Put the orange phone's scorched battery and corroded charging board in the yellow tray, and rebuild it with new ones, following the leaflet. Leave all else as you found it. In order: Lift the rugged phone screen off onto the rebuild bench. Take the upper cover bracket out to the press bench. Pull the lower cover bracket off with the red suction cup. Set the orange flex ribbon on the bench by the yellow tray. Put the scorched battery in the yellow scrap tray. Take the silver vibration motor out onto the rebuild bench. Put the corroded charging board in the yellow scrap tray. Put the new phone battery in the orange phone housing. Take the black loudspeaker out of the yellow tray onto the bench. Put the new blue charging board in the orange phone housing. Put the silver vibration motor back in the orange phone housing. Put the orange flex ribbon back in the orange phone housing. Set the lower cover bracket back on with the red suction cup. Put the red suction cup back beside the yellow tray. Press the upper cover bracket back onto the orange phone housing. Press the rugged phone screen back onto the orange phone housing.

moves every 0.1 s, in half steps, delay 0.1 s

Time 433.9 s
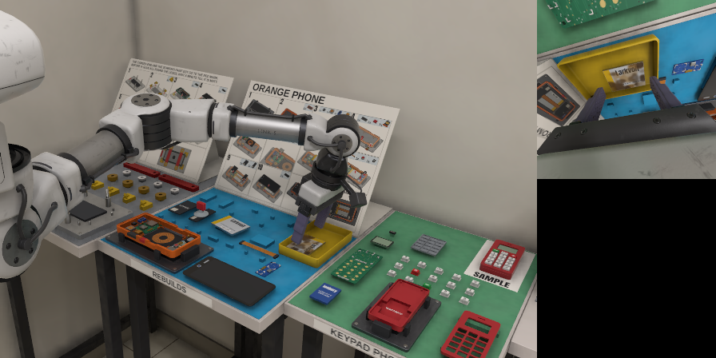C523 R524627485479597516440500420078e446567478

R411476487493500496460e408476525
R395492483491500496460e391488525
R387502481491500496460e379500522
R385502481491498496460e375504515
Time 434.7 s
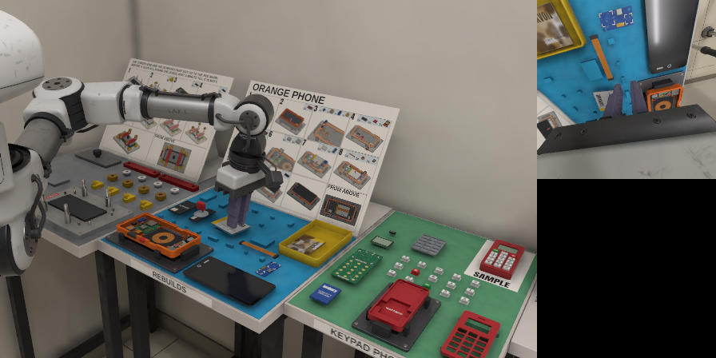C523 R485621478487599505440496420014e402563484

R388504479491498496500e377520472
R398510481491500496500e387522466
R427524486e422522473
R461536493496500499500e456524485
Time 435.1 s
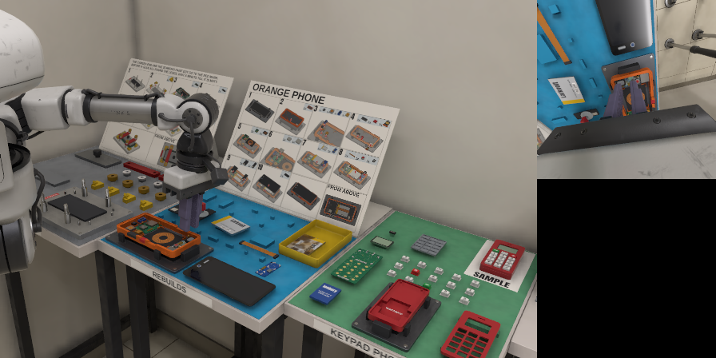C523 R462622474491600499441494420014e377567479

R486528497
hold
hold
hold
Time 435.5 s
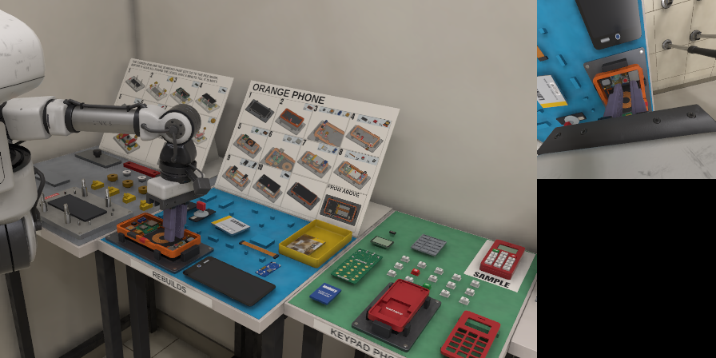C523 R457627473492600497441493420014e372570477

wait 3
R500512500
R500522500
R500520498
R500512498
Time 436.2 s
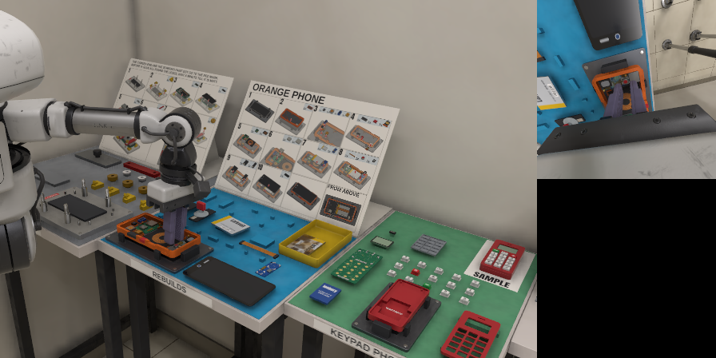C523 R457629473491600497441493420014e372571477

R500506500
hold
hold
R500502500500498502497
hold
